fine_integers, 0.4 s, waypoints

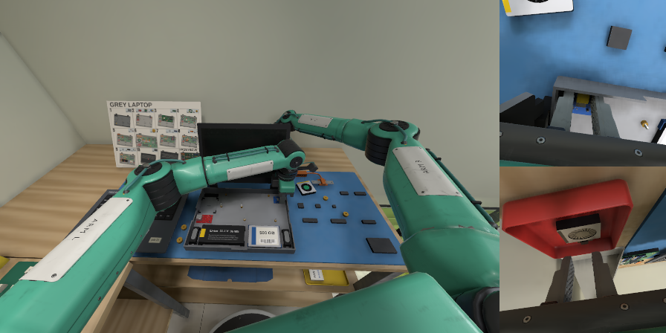R 798 -193 872, 20 75 -63, -97 26 0, 23. L 500 -231 824, -1 -1 -100, -97 25 1, 21. Base. Camera 138 -22 1338, 73 -17 -66, -23 -97 0
79835,-19344,87208,-14284,18679,6796,2283,49961,-23051,82372,19113,-24783,18,2083,0,0,0

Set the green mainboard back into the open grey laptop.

77217,-29195,87499,-14324,18702,6781,2283,50021,-22142,86718,19311,-24602,40,2791,0,6,1
